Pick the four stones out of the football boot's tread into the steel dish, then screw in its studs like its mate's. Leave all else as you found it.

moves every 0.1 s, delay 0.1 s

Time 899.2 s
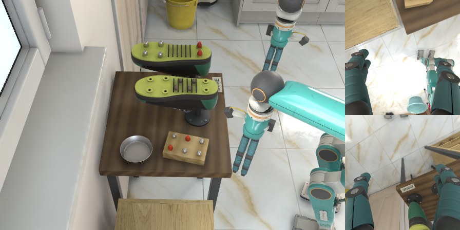C551 R583701477500600499458500409126t500425646i512574647m488574647e620653540 L550697387500600500542500591126t500575645i512426647m488426647e609632342

hold
R500497500e499503500 L500497500
R500490500e497505498 L500490500e500496497
R500482499500500501500e497502497 L500482500500500501500e499492495
R501475500e499496496 L500475500e499489494
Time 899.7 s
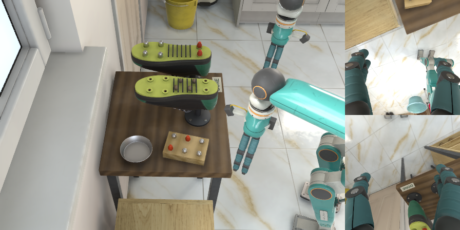C551 R583698477500600499458499409126t500425646i512574647m488574647e619654540 L550694387499600500542500591126t500575645i512426647m488426647e609631341

R501472500e500491494 L500472500e498488494
R500475500e501488494 L501474500500500500500e497489494
R500479500e502486495 L500479500e497490494
R500480500e503487495 L500481500e495493494
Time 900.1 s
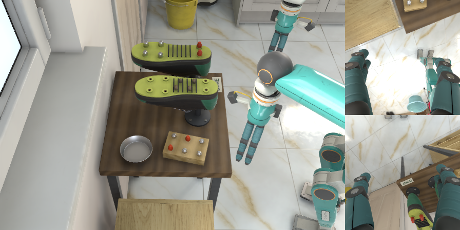C551 R584686477499600499458499409126t500425646i512574647m488574647e619650538 L550682387498600500542500591126t500575645i512426647m488426647e609626339

R500480500e503487495 L500481500500500500500e492499492
R500481500e504487494 L500481500e485516489
R500488499e505491494 L500487500e477536490
R499497500500500499500e504499495 L498496501500500499500e481531496
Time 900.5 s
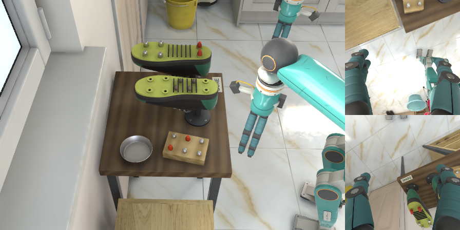C551 R584678477499600499458499409126t500425646i512574647m488574647e621644536 L551674387498600501542500591126t500575645i512426647m488426647e605627335

R499502500e501505497 L499502500e490515500
L500503500499500499500e497504501
R501499500500500500500
L500497500
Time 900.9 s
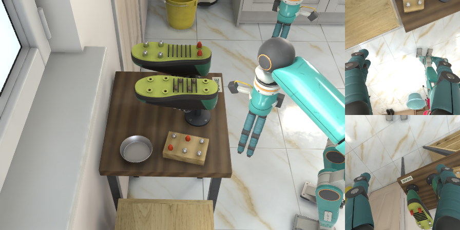C551 R583679477501600499458500409126t500425646i512574647m488574647e622645535 L550674387500600500542500591126t500575645i512426647m488426647e600636334

R500499500
hold
hold
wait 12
R501500502 L500500501500501500500t500499500i500501500m500501500
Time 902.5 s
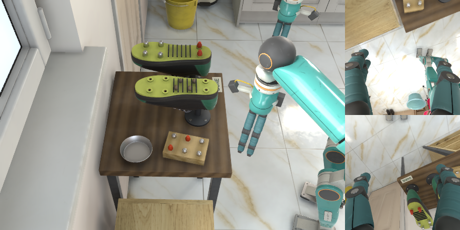C551 R583678477500600499458500409126t500425646i512574647m488574647e622645535 L550674387500600500542500591126t500575645i512426647m488426647e600636334

R508500512e507492515 L498504505500504500500t500491500i500509500m500509500
R516499523e515484530 L495509511500508500500t500488500i500512500m500512500e488514506
R520499530e521480537 L493515519500512500500t500489500i500511500m500511500e483515510
R521500530e523480535 L491519524500515500500t500492500i500511500m500511500e481515514
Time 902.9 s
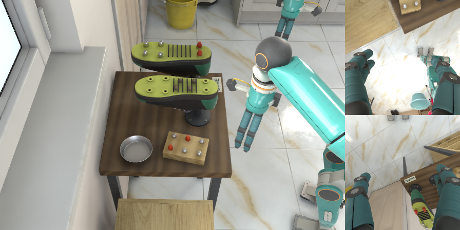C551 R588678483500600499458500409126t500425646i512574647m488574647e625642541 L549677390500600500549500587111t500565646i512436647m488436647e597639336

R518499525e521481528 L490520524500516500500t500494500i500511500m500511500e482515516
R513499518e517485519 L490519522500516500500t500494500i500511500m500511500e482512515
R506500509e509491510 L492516519500516500500t500494500i500511500m500511500e487510514
R502500503 L493513516500516500500t500493500i500511496m500511496
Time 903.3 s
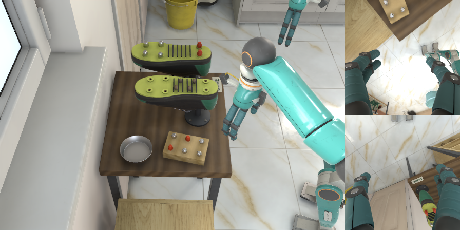C551 R595678493500600499458499409126t500425646i512574647m488574647e634634553 L545685400500600500568500573090t500557646i512449647m488449647e589645342

L495511512501513500500t500492499i500511491m500511491
L496506508501510500500t500492500i500513485m500513485
L499503503500505500500t500491496i500511488m500511488
L500501501t500491493i500511493m500511493
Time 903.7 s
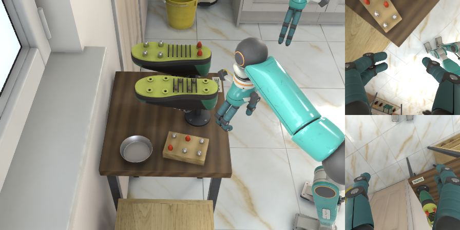C551 R595678493501600499458500409126t500425646i512574647m488574647e635633554 L543689404501600500580499560064t500547646i512466635m488466635e585649346

Lt500491489i500510497m500510497
Lt500488487i500511499m500511499
Lt500490491i500511500m500511500
Lt500492495i500505500m500505500 B502501497
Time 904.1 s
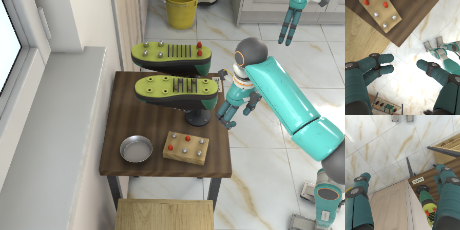C551 R595678493501600499458500409126t500425646i512574647m488574647e635633554 L543689405500600500580500560037t500533632i512479631m488479631e585649346

Lt500494499i500505500m500505500 B511506486
Lt500495500 B525513470
Lt500492500 B538519455
Lt500493500 B547522445
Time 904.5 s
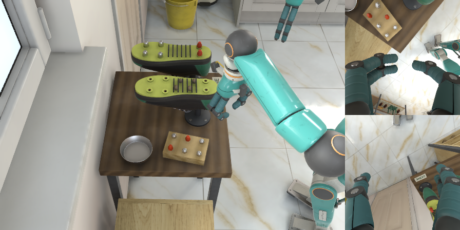C551 R592678498500600499452499412126t500425646i512574647m488574647e634633556 L534688413500600500584500555023t500525630i512484631m488484631e576649350

Lt500494500 B550523441
Lt500495500 B547522444
Lt500498499i500502499m500502499 B539518454
Lt500499500i500500499m500500499 B526513468
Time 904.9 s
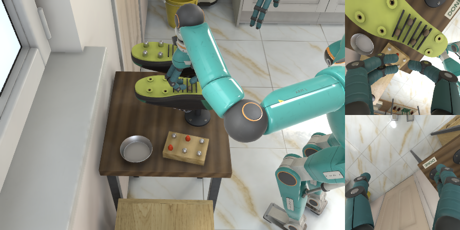C551 R579678513501600499440500420126t500425646i512574647m488574647e631633564 L509689437501600500591500542016t500518630i512485631m488485631e539649371

Lt500499500i500499500m500499500 B511506485
hold
Li500500501m500500501
hold
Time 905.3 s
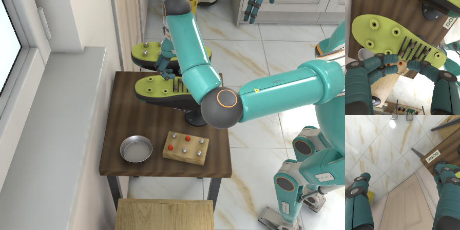C551 R576678519500600499435500424126t500425646i512574647m488574647e630633567 L502689448500600500593500536014t500517630i512485630m488485630e527649380

L498502501500501500500
hold
hold
R501499500
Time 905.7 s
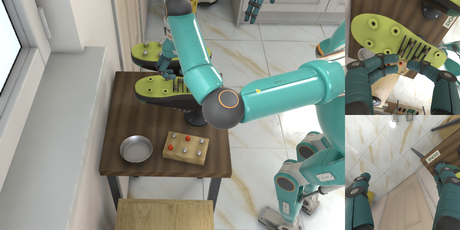C551 R576678519500600499435500424126t500425646i512574647m488574647e630633567 L502689448500600500594500535014t500516630i512485631m488485631e527649380

hold
hold
L500505495t500497500i500502500m500502500
L500510490t500497499i500503499m500503499
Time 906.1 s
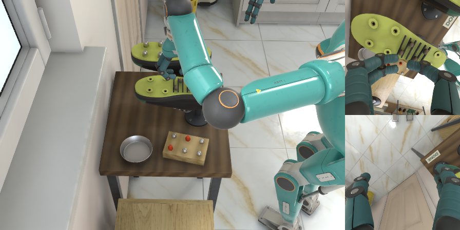C551 R576678519500600499435500424126t500425646i512574647m488574647e630633567 L502689448500600500594500535014t500516630i512485631m488485631e527649380

L500514491500499500500t500498500i500502500m500502500
L500516494t500497498i500503498m500503498
L500515498500499500500t500500501i500499500m500499500
L500510500500499500500t500501500i500499500m500499500
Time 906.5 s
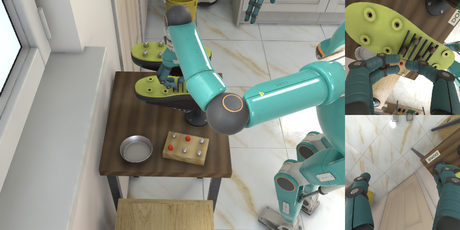C551 R576678519500600499435500424126t500425646i512574647m488574647e630633567 L502695444500600500593500536007t500513629i512488630m488488630e529649376

L500505500t500501501
hold
hold
hold
L501506501
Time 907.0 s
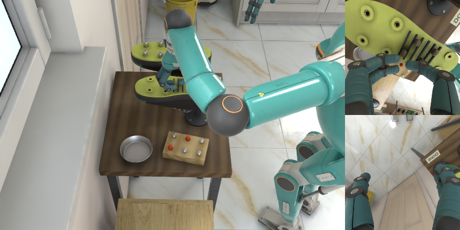C551 R576678519500600499435500424126t500425646i512574647m488574647e630633567 L502697444500600500593500537009t500514630i512487630m488487630e529650376

L501511502
L500512502
L500510502
L500507501
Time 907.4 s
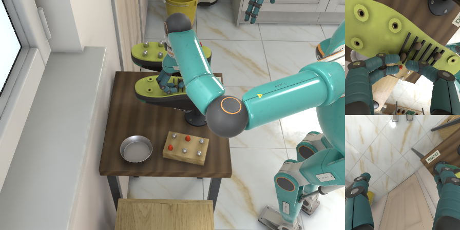C551 R576678519500600499435500424126t500425646i512574647m488574647e630633567 L502701445500600500593500537009t500514630i512487630m488487630e529651376

L500504501
L500502500
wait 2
Lt500495501i500504501m500504501
hold
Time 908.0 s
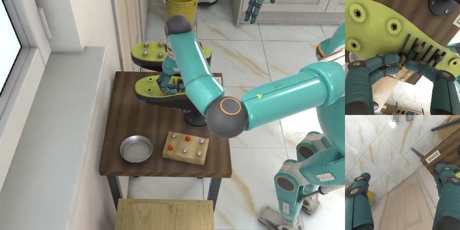C551 R576678519500600499435500424126t500425646i512574647m488574647e630633567 L502703445500600500593500537009t500513629i512487630m488487630e529652376

L499501500i500502500m500505500
L500501500t500501500i500499500m500506499
L500500500t500499499i500502499m500502499
L500498500t500495496i500506497m500504497
